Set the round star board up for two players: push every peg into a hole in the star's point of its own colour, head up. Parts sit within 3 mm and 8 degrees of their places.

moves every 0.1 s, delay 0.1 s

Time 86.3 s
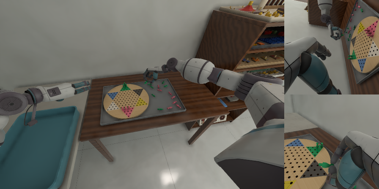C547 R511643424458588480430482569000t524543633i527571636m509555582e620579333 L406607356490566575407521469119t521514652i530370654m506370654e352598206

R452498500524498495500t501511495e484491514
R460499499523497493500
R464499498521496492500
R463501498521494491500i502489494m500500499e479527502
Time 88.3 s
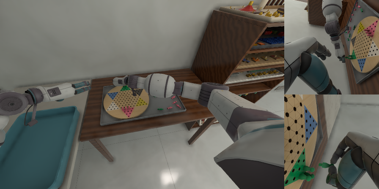C547 R455646428492552585400494494000t524544634i527571636m509556578e587600340 L407607356490566574408521469119t521514652i530370654m506370654e352598206

R501521500t501507497i501493496
R500514500t501506497i501494496
R499508499500500501500i501494497
R500502500t501505497
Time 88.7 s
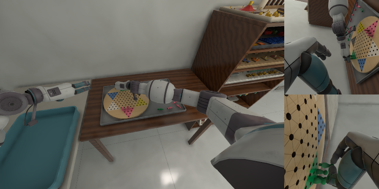C547 R455655428489552585401489494000t524544634i527571636m509556578e587607335 L407608356490566574408521469119t521514652i530370654m506370654e352598205

hold
hold
hold
hold
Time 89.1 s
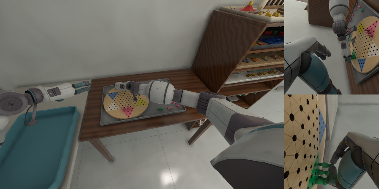C547 R455656428489552585401488494000t524543633i527571636m509556578e587608334 L407608356490566574408521469119t521514652i530370654m506370654e352598206

R501501501
R501502501
R500502500
R499502499
R500502500
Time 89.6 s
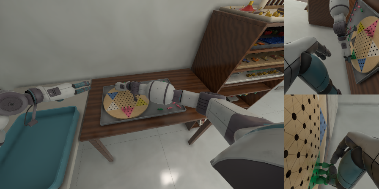C547 R455657428489552585401488494000t524543633i527571636m509556578e587608334 L407608356490566574408521469119t521514652i530370654m506370654e352598206

R500502500
hold
hold
hold
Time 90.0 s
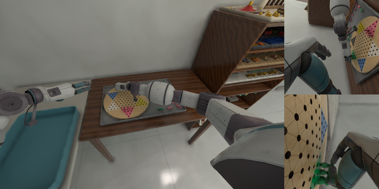C547 R455657428489552585401488494000t524543633i527571636m509556578e586609334 L407608356490566574408521469119t521514652i530370654m506370654e352598206

R500501500
R500503500
R500504500
R500504500
R500503500
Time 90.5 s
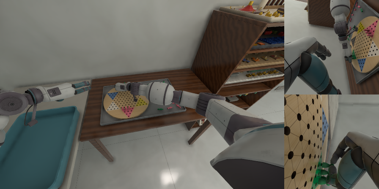C547 R455658428489552585401488494000t524543633i527571636m509556578e586610334 L407608356490566574408521469119t521514652i530370654m506370654e352598206

hold
hold
Rt500504499i501496498
R500501500t500501499i500499499
Rt500499500i500501500
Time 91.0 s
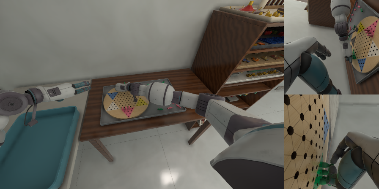C547 R455659428489552585401488494000t524543634i527571636m509556578e586610333 L407608356490566574408521469119t521514652i530370654m506370654e352598206

hold
Rt500499500i500501500
Rt500498500i500502500
Rt500496500i499504500m500500502
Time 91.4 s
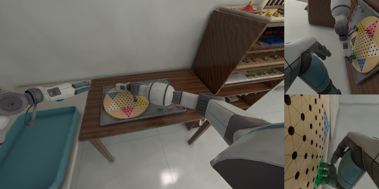C547 R455659428489552585401488494001t524542633i527572636m509556578e586610333 L407608356490566574408521469119t521514652i530370654m506370654e352598206

Rt500494500i499507500m500499507
Rt500496500
Rt500498500m500500507
Rm500500507
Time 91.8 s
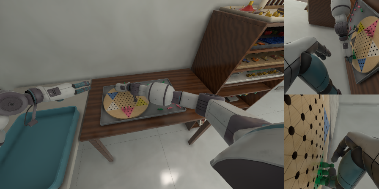C547 R455659428489552585401488494009t524537633i526578636m509555584e586610333 L407608356490566574408521469119t521514652i530370654m506370654e352598206

Rm500500507
Ri500500499
Rt500501500
R500499500m500500501
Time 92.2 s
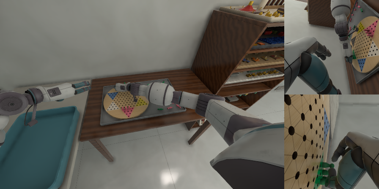C547 R455659428489552585401488494010t524537633i526579636m509554591e586610333 L407608356490566574408521469119t521514652i530370654m506370654e352598206

hold
R500497499
R502492495499501500500
R505485492497503502500
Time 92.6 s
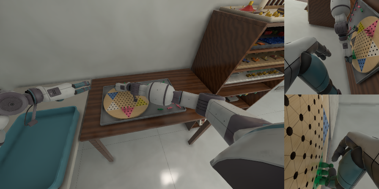C547 R455658427489552585401488494009t524538633i526579635m509554593e586610333 L407608356490566574408521469119t521514652i530370654m506370654e352598205

R517483495490513508500e512502494
R529486500481523514500e513511487
R539492503478528518500e514518481
R546497505478530520500
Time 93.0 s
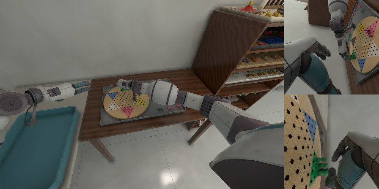C547 R465652426498567575405475520009t524538633i526579635m509554593e591611331 L407607356490566574408521469119t521514652i530370654m506370654e352598206

R550500506480531521500
R551500505481531522500
R550501504483532522500
R550501504485533523500
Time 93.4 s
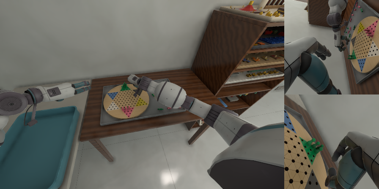C547 R486653426501586550436462567009t524538633i526579635m509554593e598619320 L407607356490566574407521469119t521514652i530370654m506370654e352598205

R550502502487533523500e506523470
R550502501488533523500e504522470
R550501500490534524500e499524469
R549503499491535524500
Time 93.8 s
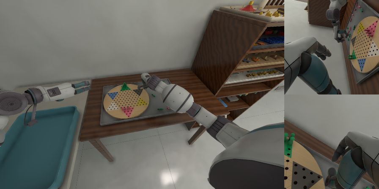C547 R504653426490593535482463591009t524538633i526579635m509554593e601628308 L407607356490566574407521469119t521514652i530370654m506370654e352598205

R546504499492535523500
R542506499494535523500
R534509499496535523500e470528471
R525513499497533521500e464526476
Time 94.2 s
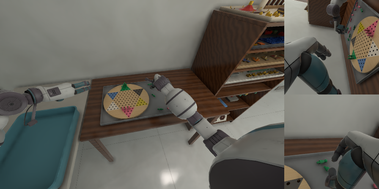C547 R525654426470589535547482587009t524538633i526579635m509554593e596640294 L407607356490566574407521469119t521514652i530370654m506370654e352598206

R514518499498523514500e470519483
R505521499499512506500e481511488
R501513500500505501500
R500505500
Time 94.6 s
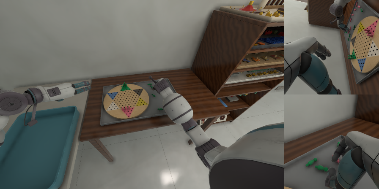C547 R530661425465584542571495570009t524538633i526579635m509554593e585648286 L407607356490566574408521469119t521514652i530370654m506370654e352598206

R500501500
hold
R499501502
R493509511
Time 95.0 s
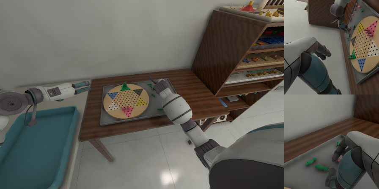C547 R530662426465584542571494570009t524538633i526579635m509554593e584648285 L407607356490566574408521469119t521514652i530370654m506370654e352598206

R488516518501499499500
R491518514
R497515505
R500511500
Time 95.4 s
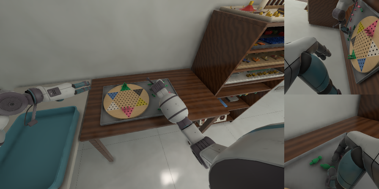C547 R527668431466584542571493570009t524538633i526579635m509554593e580648288 L407608356490566574408521469119t521514652i530370654m506370654e352598205

R500507499
R500505499
R500505500
R500505500
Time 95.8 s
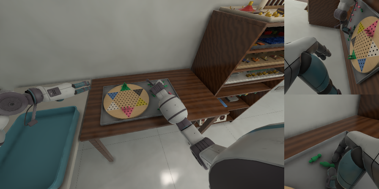C547 R527670431466584543571493570009t524538633i526579635m508554593e579649288 L407607356490566574408521469119t521514652i530370654m506370654e352598206

hold
R500505500
hold
Rt500501500i500499500
Rt500504500i500495500
hold
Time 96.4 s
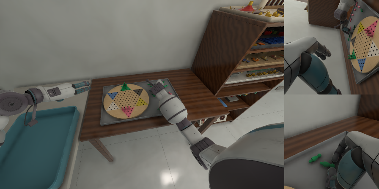C547 R527670431467584543571492570009t524538633i526579635m508554593e579649288 L407608356490566574408521469119t521514652i530370654m506370654e352598206

Rt500504500i500495500
Rt500503500i500495500
Ri501495500
Rt500503500i501495500
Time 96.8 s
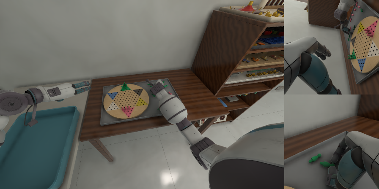C547 R527670431467584543571492570002t524542633i527574635m508554593e579649288 L407607356490566574408521469119t521514652i530370654m506370654e352598206

Rt500499500i500499500
Rt500503498i500497498m500500498
Rt501507496i501493496m500499496
R500503500t501510495i502491495
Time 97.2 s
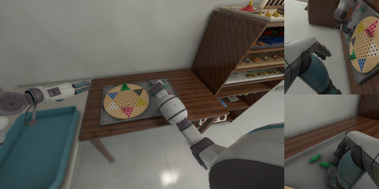C547 R527670431467584543571492570000t524543634i527571636m508554592e579649288 L407607356490566574408521469119t521514652i530370654m506370654e352598206

R500494500m500500496e504498503
R500481501499499501500t501511495i502489494m500500496e506496506
R497459501500495499500t501509496i501491495m500500496e510491514
R493445500500489495500t501506498i501494497m500500496e517484521
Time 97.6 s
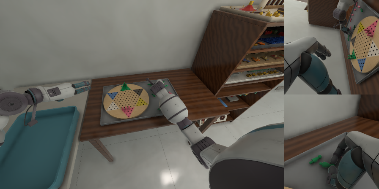C547 R527666431466584542570493571000t524543633i527571636m508554587e580648289 L407607356490566574408521469119t521514652i530370654m506370654e352598205

R485449500501477487500m500500496e531475527
R477463500502465481500t501507497i501493497m501500496e541467531
R471480500503460478500t501508496i501492496m501500496e542464530
R467489500505459478500t501509496i502491495m500501497e536463530
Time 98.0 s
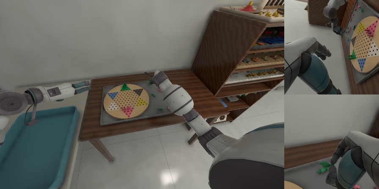C547 R521647431470589534543481588000t524543633i527571636m509554582e592638300 L407607356490566574408521469119t521514652i530370654m506370654e352598206

R464496499507458479500i502490495e529463529
R463498498509458480500t501511495i502489494m500502499e523463528
R462498498512459480500e518463528
R462499498514460481500
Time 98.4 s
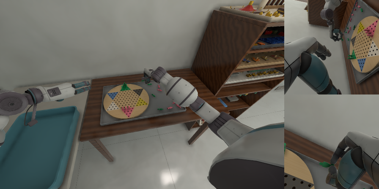C547 R508644430482594528486469594000t524543634i527571636m509555579e604623312 L407607356490566574408521469119t521514652i530370654m506370654e352598205

R462499498515460483500
R462499498516460484500
R464499497517462486500
R466500497518464488500
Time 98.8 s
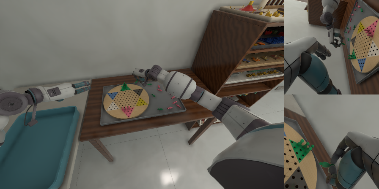C547 R492643430490591541429465561000t524543634i527571636m509556579e606608325 L407607356490566574408521469119t521514652i530370654m506370654e352598206

R470500498517468490500
R474499499515473492500
R476499498513476494500
R479500498512478495500e491476517
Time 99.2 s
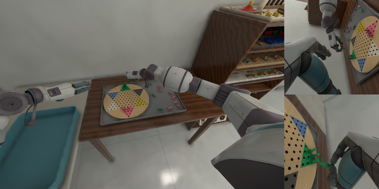C547 R476643430482579558404474505000t524543634i527571636m509556579e604595335 L407607356490566574408521468119t521514652i530370654m506370654e352598206

R483501499512480496500e491482513
R485501499512481497500e490497506
R486501498512481497500e487515499
R486503498513480497500e484529493
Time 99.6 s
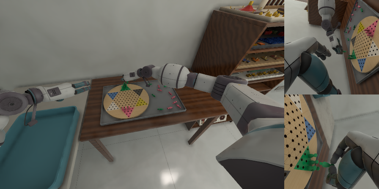C547 R469642430470570565405482476000t524543634i527571636m509556579e600588340 L407607356490566574408521469119t521514652i530370654m506370654e352598206

R487503498515478498500e481535489
R489505499516479499500
R493508500512484499500
R497510500508490499500
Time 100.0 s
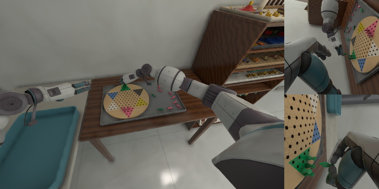C547 R462643429452558566416493446000t524543634i527571636m509556579e592601337 L407607356490566574408521469119t521514652i530370654m506370654e352598206

R499507500t501510495
Rt501507497i502492496
R500500501t501504498i501495497
hold
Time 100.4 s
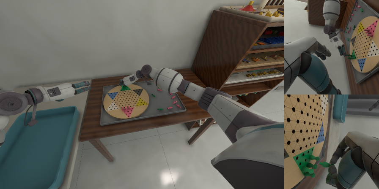C547 R460646429445552565424500435000t524543634i527571636m509556579e590604336 L407607356490566574408521469119t521514652i530370654m506370654e352598205

hold
R500500500
hold
hold
R501510499501500499500
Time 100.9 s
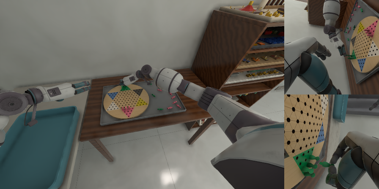C547 R460646429445552565424500436000t524543633i527571636m509556579e590604336 L407608356490566574408521469119t521514652i530370654m506370654e352598206

R501521499502500497500
R500524499
R500519499
R500513499
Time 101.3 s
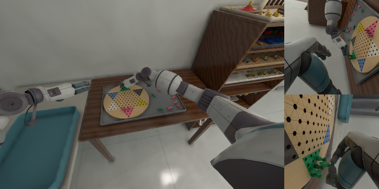C547 R461652429446552566424503436000t524543633i527571636m509556579e588606335 L407608356490566574408521469119t521514652i530370654m506370654e352598206

R500506500
hold
hold
hold
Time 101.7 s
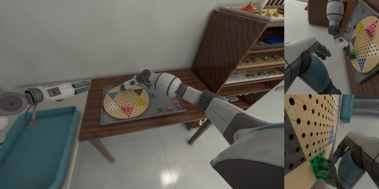C547 R461656428446552566424503436000t524543633i527571636m509556579e587608334 L407607356490566574408521469119t521514652i530370654m506370654e352598206

R500501501
hold
R500502500
R500502500
R500503500
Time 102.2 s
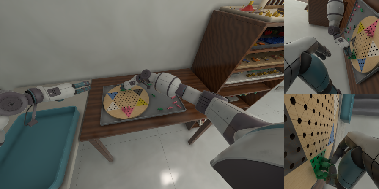C547 R461656429446553566424503436000t524543633i527571636m509556579e587608334 L407608356490566574408521469119t521514652i530370654m506370654e352598206

R500502500
R500502500
hold
hold
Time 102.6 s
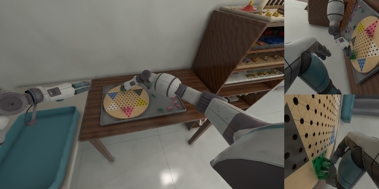C547 R461657429446552566424503436000t524543633i527571636m509556579e587609334 L407608356490566574408521469119t521514652i530370654m506370654e352598206

hold
R500501500
R500503499
R500505499e500500500
R500505500e500500501
R500503500
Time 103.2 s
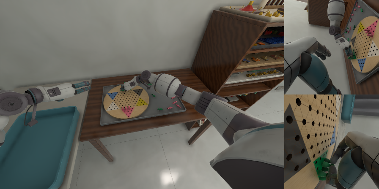C547 R461659428446553566424503436000t524543633i527571636m509556579e587609334 L407608356490566574408521469119t521514652i530370654m506370654e352598206

hold
R500500500
hold
hold
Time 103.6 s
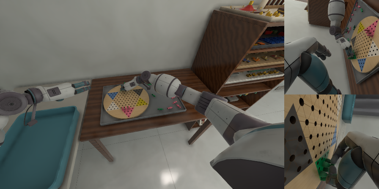C547 R461659428446552566424503436000t524543633i527571636m509556579e587609334 L407607356490566574408521469119t521514652i530370654m506370654e352598206

Rt500502499i501497498
R500501500t501500500i500499500
Rt500499500i500501500
Rt500499500
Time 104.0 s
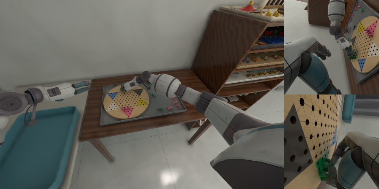C547 R461659428446552566424503436000t524543633i527570636m509556579e587609334 L407607356490566574408521469119t521514652i530370654m506370654e352598206

Rt500498500i500502500
Ri500502500
Rt500495500i499506500m500499506
Ri499507500m500498509
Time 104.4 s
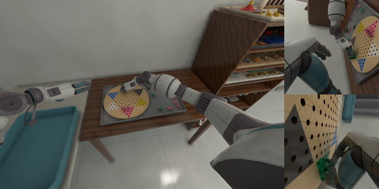C547 R461660428446553566424503436003t524541634i527572636m509556579e586609334 L407607356490566574408521469119t521514652i530370654m506370654e352598205

Rt500497500m500498509
Rm499500507
Rm499500505
hold
